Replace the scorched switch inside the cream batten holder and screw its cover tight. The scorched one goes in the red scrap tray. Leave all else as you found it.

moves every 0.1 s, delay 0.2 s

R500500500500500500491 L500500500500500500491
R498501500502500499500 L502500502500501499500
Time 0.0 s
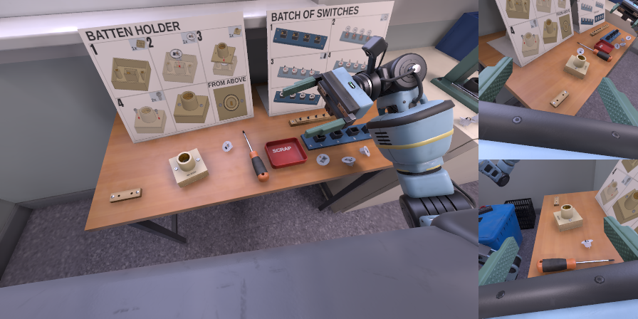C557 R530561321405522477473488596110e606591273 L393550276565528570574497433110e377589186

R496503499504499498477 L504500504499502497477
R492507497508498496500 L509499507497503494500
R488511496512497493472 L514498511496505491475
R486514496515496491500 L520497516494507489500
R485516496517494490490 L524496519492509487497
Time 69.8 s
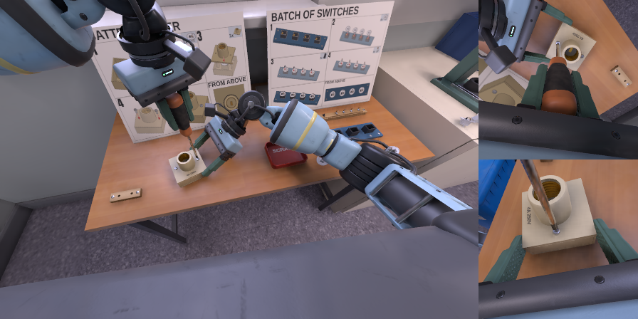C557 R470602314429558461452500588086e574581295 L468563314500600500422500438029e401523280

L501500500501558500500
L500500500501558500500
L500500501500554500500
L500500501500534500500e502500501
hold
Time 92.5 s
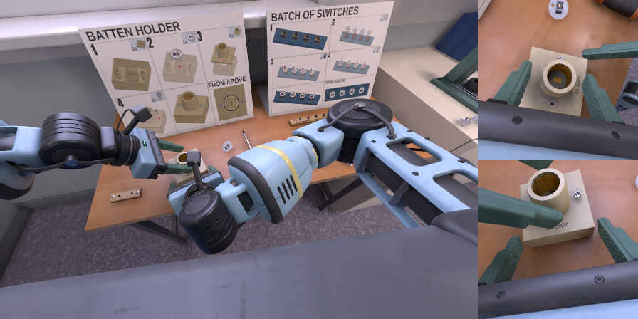C557 R468602302464564568588500548096e554559304 L463595311558574533549500413065e368537251

hold
hold
R500500500500500500481 L500500500500500500460
L500500500500500500460
L500500500500500500460
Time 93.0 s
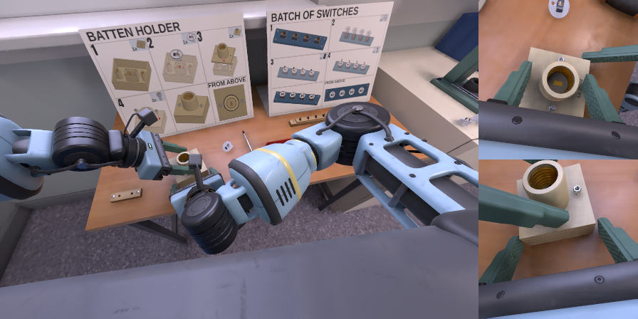C557 R468604303464564568588500548096e554560303 L464597311558574533549500413064e369538253

L499500500500500500460
L499500500500500500490
L500500500500500500490
L500500500500500500490
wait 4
L500498501
L500496501
L500494500
L500492500
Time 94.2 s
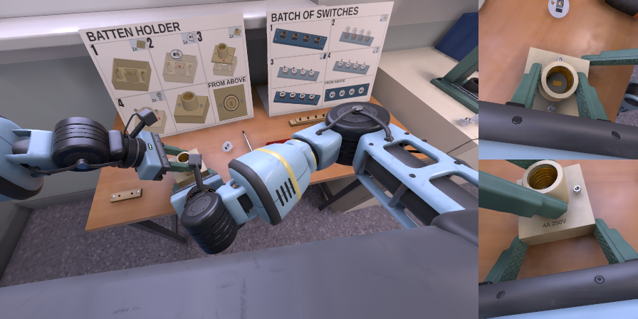C557 R468604303464564568588500548085e554560303 L464597311558575533549500413043e369538253

L500490500
L500488500
L500487500
L500487500
L500488500
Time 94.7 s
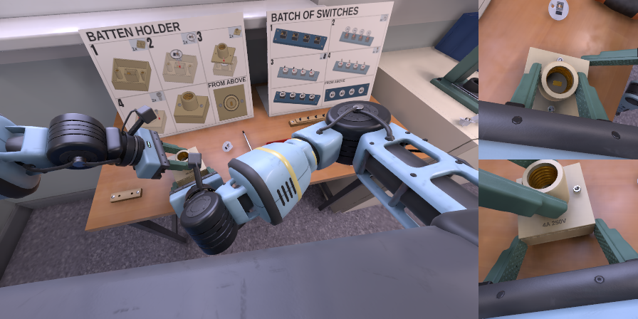C557 R468602303463563569588500548086e554560303 L464594311557575534549502413043e369537253

L499497498
hold
hold
L500501500
hold
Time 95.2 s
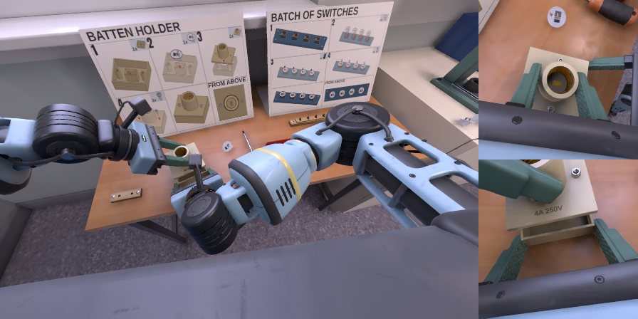C557 R468604303464564568588500548085e554561303 L464590311558574533549500413043e369536252

R500500500500500500510
R500500500500500500509
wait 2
R500499500 L499500500
R502493497e499493502 L497497501
R503486494e497483504 L492495501499501499500
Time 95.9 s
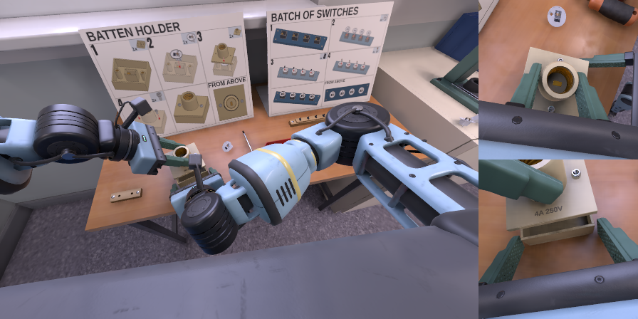C557 R468604303464564568588500548094e554561303 L464591311558574533549500413043e369536252

R503477494499497499500e501478505 L483492498
R503472496498493497493e508476505 L474492493499501498500
R501477501496486494500 L467494485
R498486506495479493487 L461496479499500500500
R497493509495474493500 L461497476
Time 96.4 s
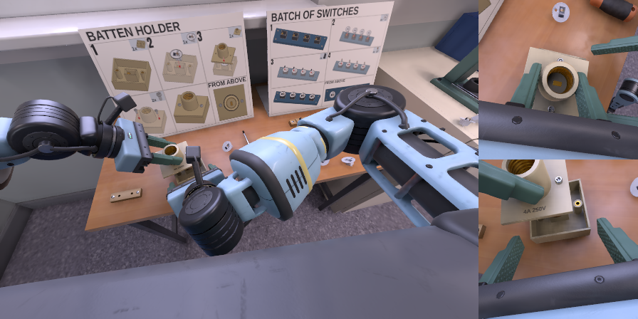C557 R469594300460567563584498554088e557549306 L455588309560574531548498412043e363536241

R497496509495471493494 L465497476
R498497509495469494500e530480500 L475498480
R498497509496469496493e526481499 L485499487
R498496508497470498500e519484498 L494499494
R498496507497472500493e513483498
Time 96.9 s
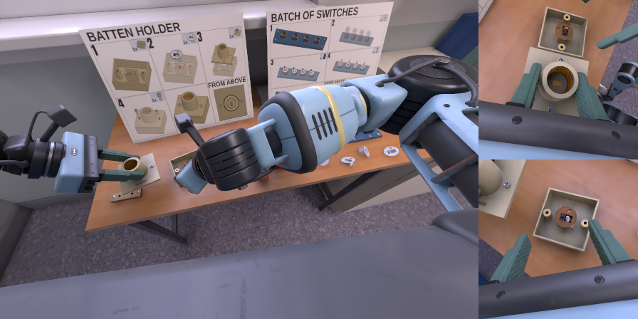C557 R468590305445578531546496589068e573539307 L438586298560574531548497413043e357538220

R499497507497474501500e508484498 L500500500
R499497507498475502500e505496499
R498496507499475503494e503513500
R498496506499474505500e501535500
R499494506498474506496e497546499
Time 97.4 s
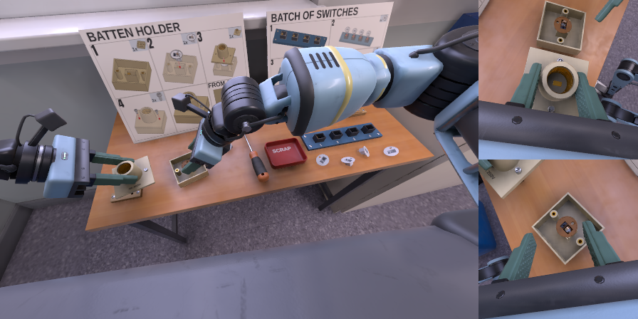C557 R467588309437578498498501600055e578536306 L437586297560574530548497412043e357538219

R497498504498476507500e490541498
R492502501499479507500
R489505498500486505500
R490508496500493502500
R494505497
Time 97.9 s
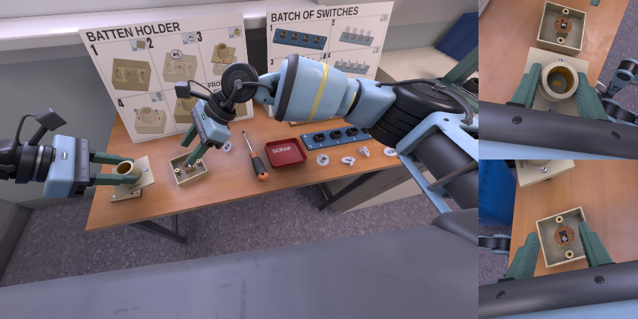C557 R465587311436570468456501590051e572553305 L437586297560574530548497412043e357538219

R498502499
hold
hold
R499508499
R499517499
